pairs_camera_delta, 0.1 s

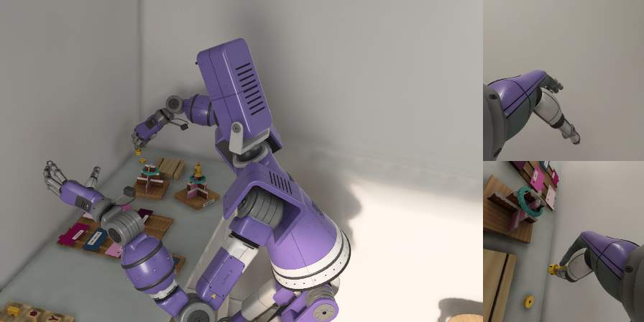R -396 -58 2300, -47 57 68, -65 31 -70, 0, tips 15 36 124, 16 58 126, 7 44 67, -10 42 60. L -426 19 1507, -31 -61 73, 89 9 45, 96, tips 15 12 123, 21 -106 124, 4 -106 125, -13 -107 122. Base. Camera 1166, 8 -88 -47

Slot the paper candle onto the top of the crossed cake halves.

R: position x=+16 y=-21 z=-43 rotation rx=+1.3 ry=-12.1 rz=-7.0 thumb thumb_x=+1 thumb_y=+8 thumb_z=-2 index index_x=+1 index_y=-8 index_z=-2 middle middle_x=+0 middle_y=+0 middle_z=+0 ring ring_x=+0 ring_y=+0 ring_z=-1 | L: position x=+0 y=+0 z=+0
